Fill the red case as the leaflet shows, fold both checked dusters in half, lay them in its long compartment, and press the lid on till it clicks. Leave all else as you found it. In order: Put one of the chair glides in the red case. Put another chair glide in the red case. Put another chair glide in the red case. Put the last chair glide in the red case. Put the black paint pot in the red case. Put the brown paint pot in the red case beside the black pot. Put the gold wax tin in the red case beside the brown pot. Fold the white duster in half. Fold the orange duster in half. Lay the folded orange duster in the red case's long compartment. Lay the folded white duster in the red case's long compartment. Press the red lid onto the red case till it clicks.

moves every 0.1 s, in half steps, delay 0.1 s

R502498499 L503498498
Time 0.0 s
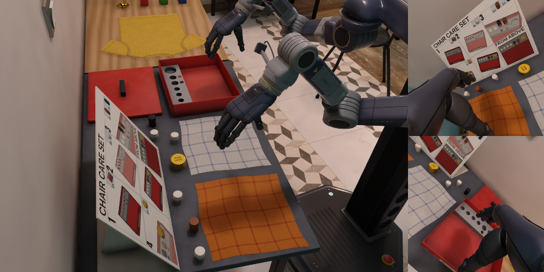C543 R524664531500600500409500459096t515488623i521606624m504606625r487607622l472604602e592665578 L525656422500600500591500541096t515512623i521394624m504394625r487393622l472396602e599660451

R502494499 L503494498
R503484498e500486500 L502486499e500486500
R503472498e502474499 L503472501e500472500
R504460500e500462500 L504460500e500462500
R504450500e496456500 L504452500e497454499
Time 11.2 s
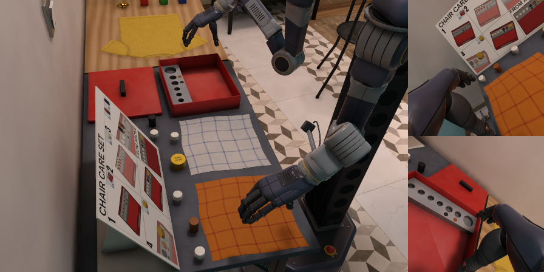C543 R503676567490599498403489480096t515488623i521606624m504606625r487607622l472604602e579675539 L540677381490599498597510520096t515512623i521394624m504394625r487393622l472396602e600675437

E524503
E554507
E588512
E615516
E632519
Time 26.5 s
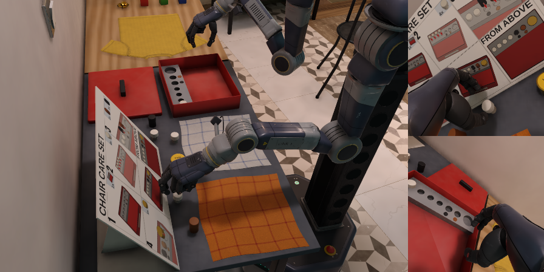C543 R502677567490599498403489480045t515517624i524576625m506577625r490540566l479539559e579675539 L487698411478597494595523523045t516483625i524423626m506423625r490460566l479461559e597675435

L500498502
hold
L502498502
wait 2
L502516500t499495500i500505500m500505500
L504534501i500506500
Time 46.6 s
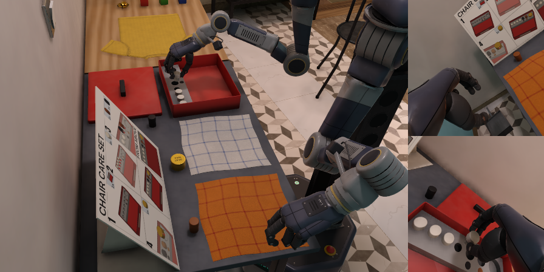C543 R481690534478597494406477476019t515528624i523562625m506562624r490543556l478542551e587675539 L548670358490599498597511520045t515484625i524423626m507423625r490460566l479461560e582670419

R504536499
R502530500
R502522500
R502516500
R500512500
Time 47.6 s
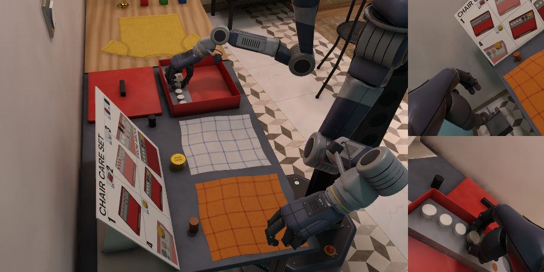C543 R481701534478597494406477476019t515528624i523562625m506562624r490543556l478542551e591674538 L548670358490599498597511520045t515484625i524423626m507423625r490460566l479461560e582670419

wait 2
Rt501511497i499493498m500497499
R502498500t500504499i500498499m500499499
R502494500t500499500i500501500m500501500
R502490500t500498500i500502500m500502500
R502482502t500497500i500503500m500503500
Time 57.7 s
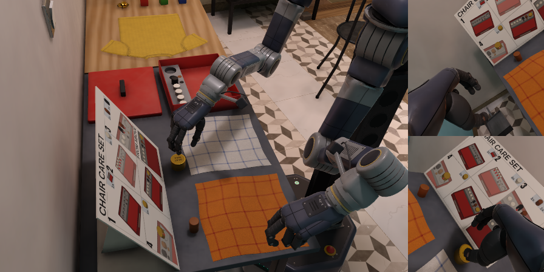C543 R492686434484598485428478434045t515516625i524576626m507577625r490540566l478539559e552667523 L548671358490599498597511520045t515484625i524423626m507423625r490460566l479461560e582670419

R515498401500484500500
R515498401498486502500
R515498401498486502500
R515500401498486500500
R514512405498490500500
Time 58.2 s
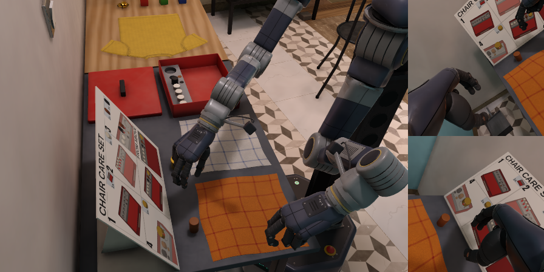C543 R496686405486598484439478424045t515516625i524576626m507577625r490540566l478539559e543655505 L548671358490599498597511520045t515484625i524423626m507423625r490460566l479461560e582670419

R514528415498494500500
R509544447
R505550478
R500534498498500502500
hold
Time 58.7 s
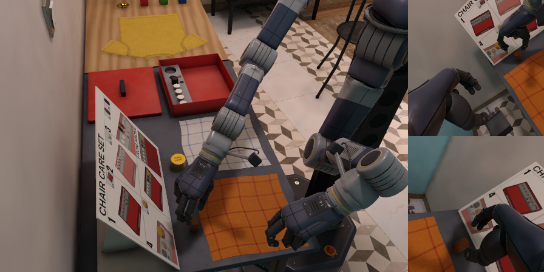C543 R498697389487598483442479422045t515516625i524576626m507577625r490540566l478539559e545646493 L548671358490599498597511520045t515484625i524423626m507423625r490460566l479461560e582670419

R501500504
hold
R502502502t500505500i500495500m499496500
R502516502t500506500m499495500
R501530504t500506500i500495500m500495500
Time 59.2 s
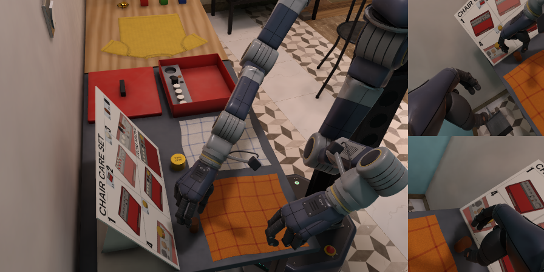C543 R498698389487597482442478422041t515518625i524574626m506575625r490540566l478539559e545647493 L548671358490599498597511520045t515484625i524423626m507423625r490460566l479461560e582670419

R501530504t500506500i500494500m500495500
R502524502t500505500i500494500m500495500
R502512502t500505500i500494500m500495500
Rt500506500i500494500m500495500
Rt500506500i500494500m500495500
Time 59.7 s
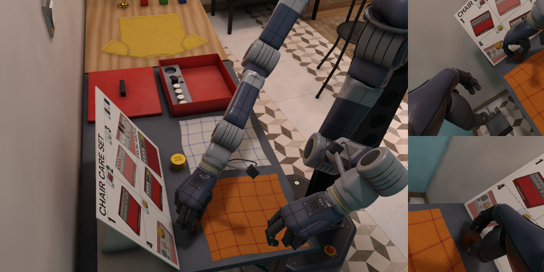C543 R498704389487597482442478422025t515526625i524566626m506567625r490540566l478539559e546646492 L548671358490599498597511520045t515484625i524423626m507423625r490460566l479461560e582670419

Rt500501500i500499500m500495500
Rt500500499m500495500
R502496502m500495500
R502478502t500505499i500497499m500499500
R501454504t501512498i499494499m500498499r500501499
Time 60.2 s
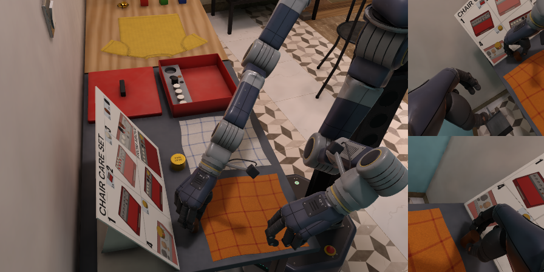C543 R498704389487598482442478422022t515526625i524564626m506561626r490540566l478539559e546646493 L548671358490599498597511520045t515484625i524423626m507423625r490460566l479461560e582670419

R500428508t501517496i499492498m500496497r500500497l501500497
R500412520m500494497
R495428552500502500500t501513497m500495498r500500497
R488456585500504500500t501514496i498491497m500494497r500500497l501501498
R486480603500508498500t502515496l501501498e498548577
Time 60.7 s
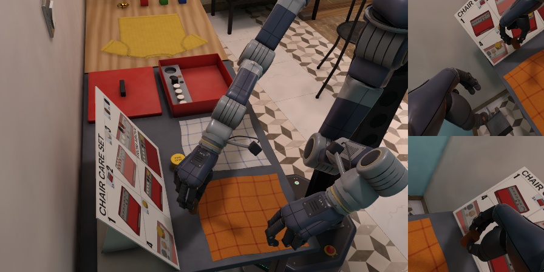C543 R497686397486597482441477423019t515529625i524564626m506562625r490540562l479539556e543654504 L548671358490599498597511520045t515484625i524423626m507423625r490460566l479461560e582670419

R487494610500512498500t502516495m499493497r500500497l500501498
R487500610502514500500m499494498l500500498
R487500610502514500500r500501497l500500498
R484500611500514500500l500501498
R484502611500514500500
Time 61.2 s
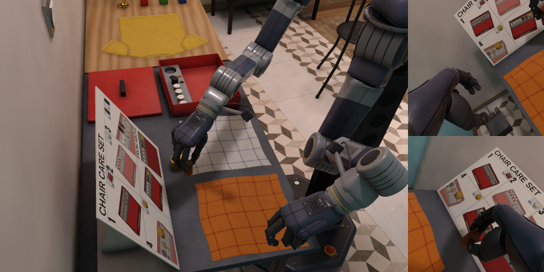C543 R493684427484597483432477430018t515529624i524564626m506561625r490540558l479540553e550666524 L548671358490599498597511520045t515484625i524423626m507423625r490460566l479461560e582670419

R484502611502514498500r500501498l500501498
R485500609502514498500
R485500609502514500500
R486502612500514500500i499490497r499502499
R486502612500514500500
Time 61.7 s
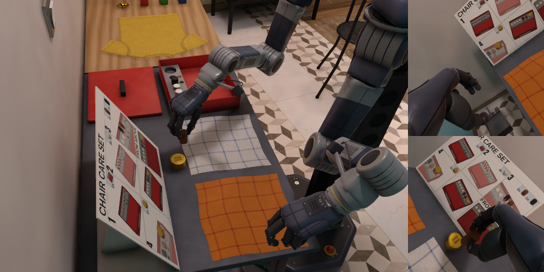C543 R489684457482597486424477440018t515529624i524564626m506561625r490542556l478542551e565673536 L548671358490599498597511520045t515484625i524423626m507423625r490460566l479461560e582670419

R485500609502514500500
R485500609502514498500
R485500609500514498500
R485500609500514500500t501513497i498491498m500495498
R487500608500514500500t501512497i498492498m500496498
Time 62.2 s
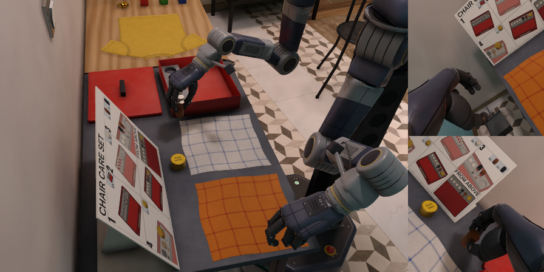C543 R485684487481597488416477451018t515529624i524563626m506561625r490543556l478542551e578675541 L548671358490599498597511520045t515484625i524423626m507423625r490460566l479461560e582670419

R487500608500514500500t501511498
R487498610502514500500t501512497
R485498609502514500500
R485500607500514500500
R485500607500514500500
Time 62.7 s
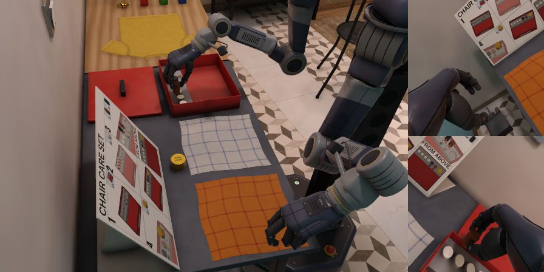C543 R481684517479597491410477462019t514529625i524563626m506561625r490543556l478542551e582675540 L548671358490599498597511520045t515484625i524423626m507423625r490460566l479461560e582670419

R485500609500514500500
R487498608500514500500
R488500604500514498500
R489512588502510498500
R490524567502506500500
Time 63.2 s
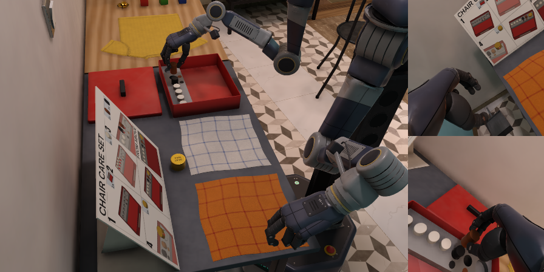C543 R477684547479598494406478474019t514529625i524563626m506561625r490543556l478542551e577675540 L548670358490599498597511520045t515484625i524423626m507423625r490460566l479461560e582670419

R496518538t502513497
Rt502512497m501497499
hold
hold
hold
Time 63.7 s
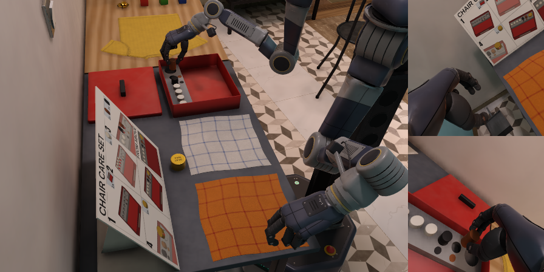C543 R476687553479598495406478475019t515529625i524563626m507561625r490543556l478542551e576675541 L548670358490599498597511520045t515484625i524423626m507423625r490460566l479461560e582670419

hold
hold
R500500498
hold
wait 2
R502518500
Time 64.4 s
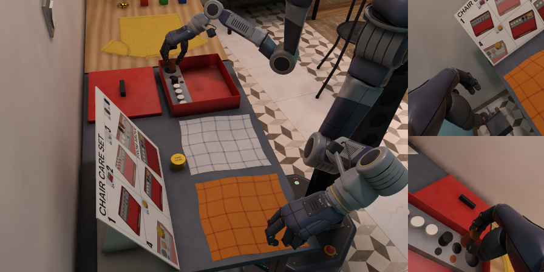C543 R476688553479598495406478476019t515529625i524563626m507561625r490543556l478542551e576675541 L548670358490599498597511520045t515484625i524423626m507423625r490460566l479461560e582670419

R502536500
R502538500
R502530500498500502500
R502522500
R502516502
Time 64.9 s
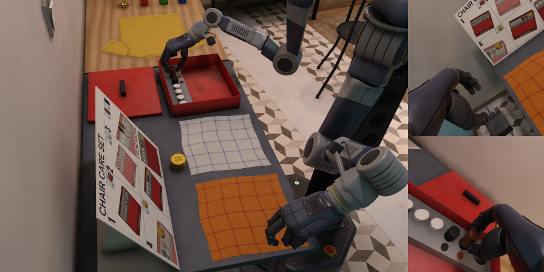C543 R476696553478597494406477476019t515529625i524563626m507561625r490543556l478542551e580675540 L548670358490599498597511520045t515484625i524423626m507423625r490460566l479461560e582670419

R502516502
R502516502
R502512500
R502510500
hold
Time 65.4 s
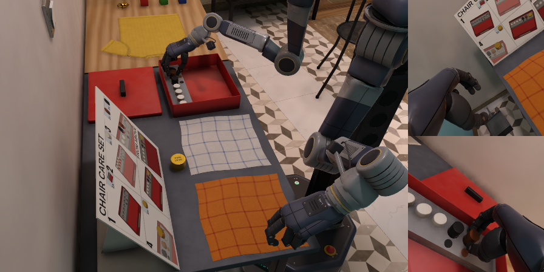C543 R476700553478597494406477476019t515529625i524563626m507561625r490543556l478542551e581675539 L548670358490599498597511520045t515484625i524423626m507423625r490460566l479461560e582670419

hold
hold
Rt501506499i499496499m500498500
R502496500t500501500i500499500m500499500
R502492500t500498500i500502500m500501500
R502488502t500498500i500503500m500503500
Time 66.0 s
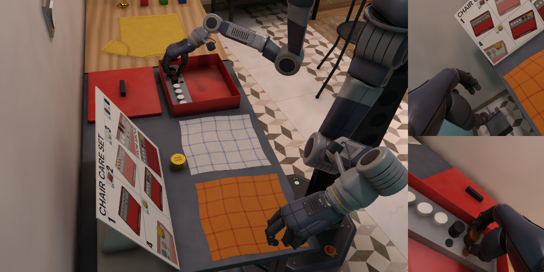C543 R476700553478597494406477476020t515527625i524564626m507562625r490543556l478542551e581675539 L548670358490599498597511520045t515484625i524423626m507423625r490460566l479461560e582670419

R502484502t500497500i500504500m500505500
R502476502t500494500i500508500m500509500r500499502l500499501
R502454500t500490500i500511500m500512500r501497503l501497503
R502438500t500492499i500509499m500510500r500499505l501498505
R502456500r500499503
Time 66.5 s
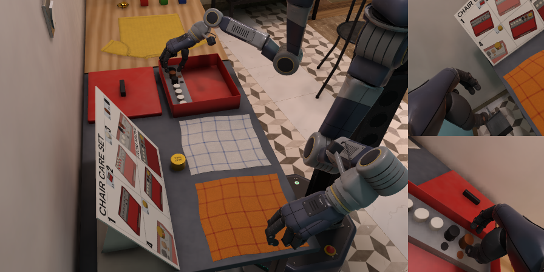C543 R476692553478597494406477476039t515519625i524575626m507573625r490541558l478539553e578675540 L548670358490599498597511520045t515484625i524423626m507423625r490460566l479461560e582670419

Ri500501500r500501505
Rr500499505l500501503
Rt501500500r500499505
R502498500r500500501l500500501
Rt500497501i499504501m499496498
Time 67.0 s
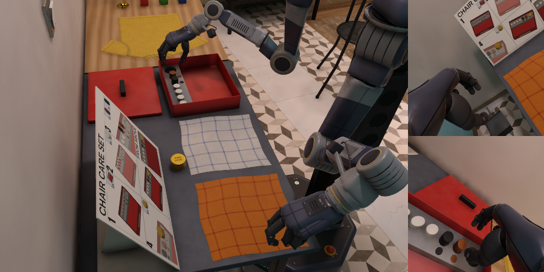C543 R476688553478597494406477476045t515516624i524577626m507577625r490540565l478540558e577675540 L548670358490599498597511520045t515484625i524423626m507423625r490460566l479461560e582670419

Rt500489501i497514501m498480487l501499500
Rt500479501i495522500m499472471r500500501
Rt500476498i493522497m500473458l500500501
Rt500482497i494515496m502486464l500500502
Rm501495482
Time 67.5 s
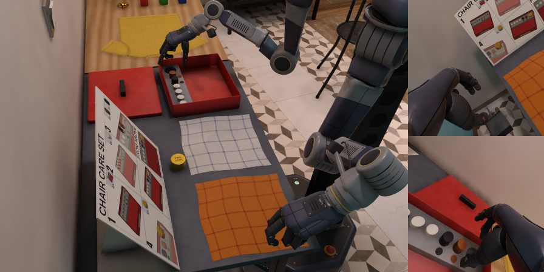C543 R476688553478597494406477476065t515493625i518601626m506545589r490541565l479539558e577675540 L548670358490599498597511520045t515484625i524423626m507423625r490460566l479461560e582670419

Rm500498493r500499501
Rm500500496
hold
R503500486502498500500t500511501i500495500
R506498444508488502500t500517501i500489500
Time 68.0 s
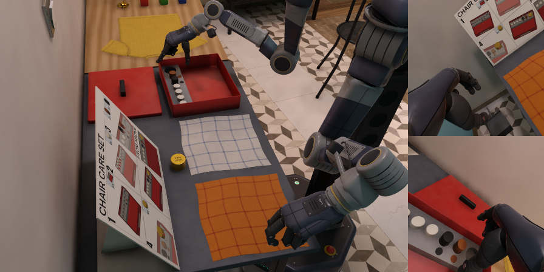C543 R476688553478597494406477476069t515488623i515601625m506544574r490540566l479539560e577675540 L548670358490599498597511520045t515484625i524423626m507423625r490460566l479461560e582670419

R510496406514480503500t500516501
R513498392515476505500t500507500
R515498391513474505500t500503500i500502499
R513496392513476505500t500509500i500496500m500500499r500500499l500500499
R513498392516476503500t500502500i500499500m500500501l501500500
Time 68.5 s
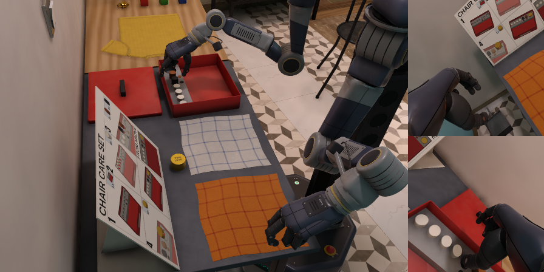C543 R478688526475597502414479454047t515505624i515591625m506544574r490540566l479539560e582675540 L548671358490599498597511520045t515484625i524423626m507423625r490460566l479461560e582670419

R513498392516476503500t500506500i500493500m500500499l500500499
R513498392513476505500t500498500i500498500m500500501l500500501
R513498392513476505500
R515498393513476505500
R515496393513474505500
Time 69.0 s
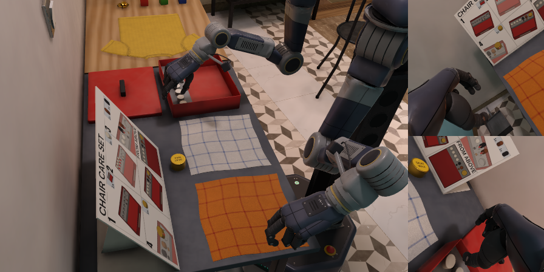C543 R481687496470595510427484433041t515508624i515586625m506544575r490540566l478539560e575675540 L548671358490599498597511520045t515484625i524423626m507423625r490460566l479461560e582670419

R513496392514474503500
R513498392514476503500e434488484
R515498393513476505500
R514496397513476505500
R514502395511478504500
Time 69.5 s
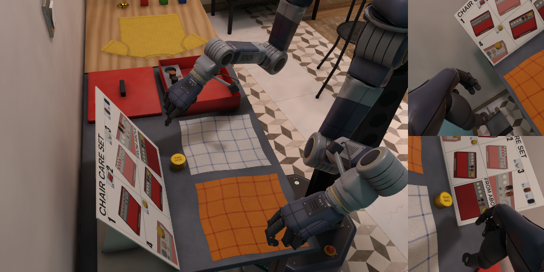C543 R484687466464592515446493416042t515508624i515586625m506544575r490540566l478539560e558671534 L547671358490599498597511520045t515484625i524423626m507423625r490460566l479461560e582670419

R513518401507484504500
R509534418504492501500
R506550452500496500500
R504554482
R504532499
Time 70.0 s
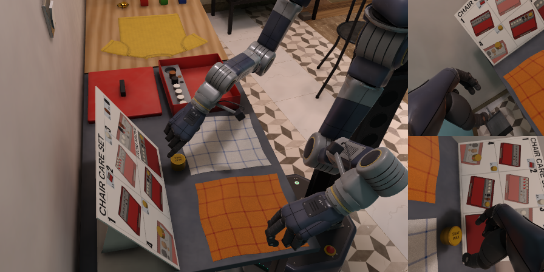C543 R485696444461590517455498411042t515508624i515586625m506544575r490540566l478539560e552667526 L548671358490599498597511520045t515484625i524423626m507423625r490460566l479461560e582670419

R503508503
hold
hold
hold
hold
R501498504
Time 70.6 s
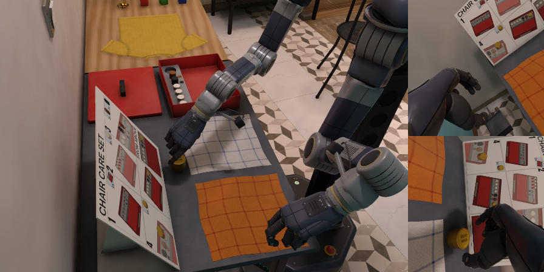C543 R486698444461591517455497411042t515508624i515586625m506544575r490540566l478539560e552668527 L548671358490599498597511520045t515484625i524423626m507423625r490460566l479461560e582670419

R501498506
hold
hold
R498516500t500502500i500498500
R498532500t500505500i500495500
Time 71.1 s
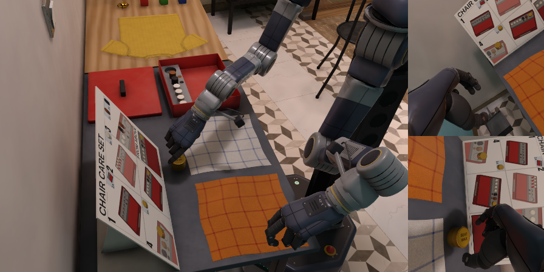C543 R485700445461591517455497411042t515508624i515586625m506544575r490540566l478539560e552668527 L548671358490599498597511520045t515484625i524423626m507423625r490460566l479461560e582670419

R500534502
R500526502t500505500i500495500
R500514502t500504500i500495500
Ri500495500
Rt500503500i500495500
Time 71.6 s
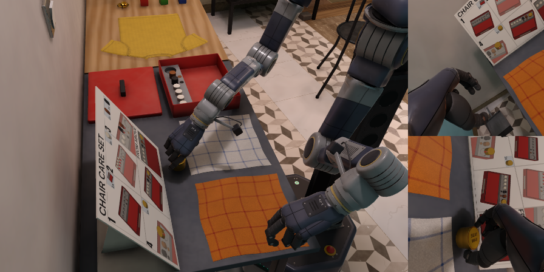C543 R485706444461591517455497411031t515515624i515578625m506544575r490540566l478539560e553668527 L548671358490599498597511520045t515484625i524423626m507423625r490460566l479461560e582670419

Rt500504500i500495500
Ri499495500
R502494502t500504500i499495500
R502478502t501500500i500499500
R502458502t500506499i501494499m500500499l500500499
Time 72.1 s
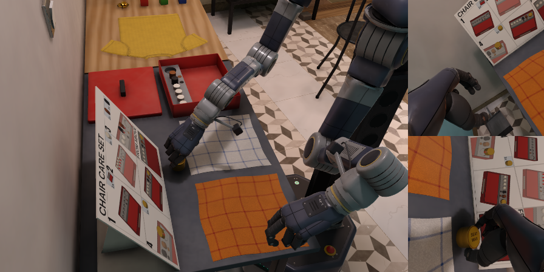C543 R485704445461591517455497411026t515517624i515573626m506544575r490540566l478539560e553668527 L548671358490599498597511520045t515484625i524423626m507423625r490460566l479461560e582670419

R501432506t501511499i502489498m500500497r500500497l501500497
R499416514t500514498i501486497
R497428544t501513498i501488497m500500497r500500497l501501497
R494450576500502500500t500498501i499503502m500500502r500500503l500500502
R494476574t500498502i499503503
